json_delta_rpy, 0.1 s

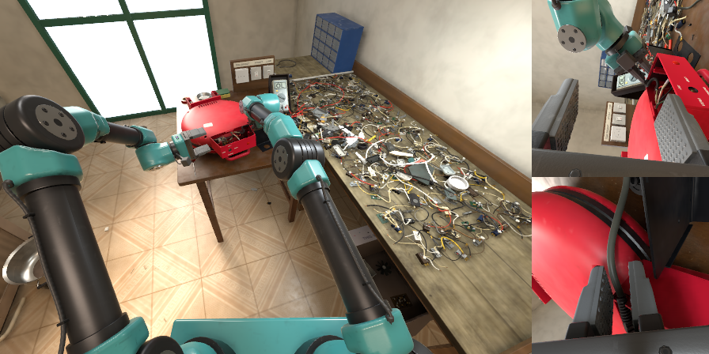R 927 45 125, 50 33 -80, -72 -37 -59, 18. L 699 224 211, 50 -87 0, 1 0 -100, 70. Camera 48 -1 739, 66 -1 -75, -1 -100 0

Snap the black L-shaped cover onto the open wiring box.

{"right": {"position": {"x": -1.3, "y": -11.2, "z": 4.4}, "rotation": {"roll": -1.0, "pitch": -0.6, "yaw": -0.5}}}
